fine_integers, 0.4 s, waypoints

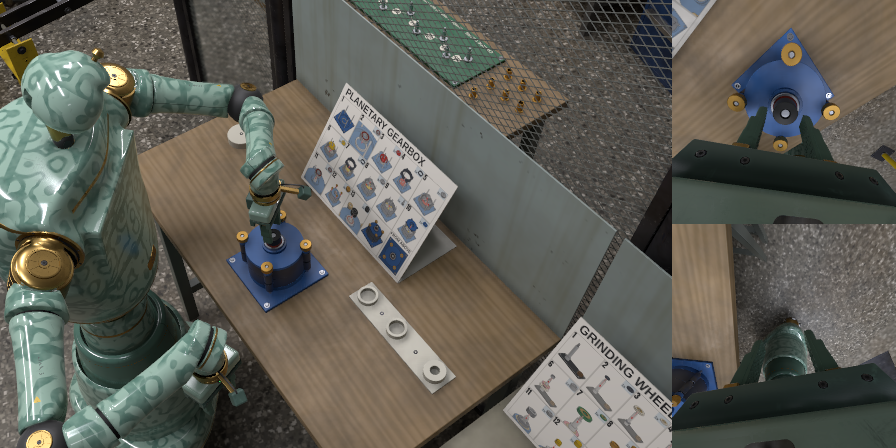R 369 -342 174, 1 1 -100, -50 -87 -1, 55. L 420 78 161, 3 -1 -100, -21 -98 0, 47. Base. Camera 639 -918 1511, -4 60 -80, 100 7 0
36878,-34168,17351,-30279,8128,-60,5536,42005,7790,16112,31153,-3344,447,4661,0,0,0

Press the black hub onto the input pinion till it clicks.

36883,-34164,17350,-30267,8135,-57,5536,38849,22630,17578,31326,-2160,198,4661,-5,4,4
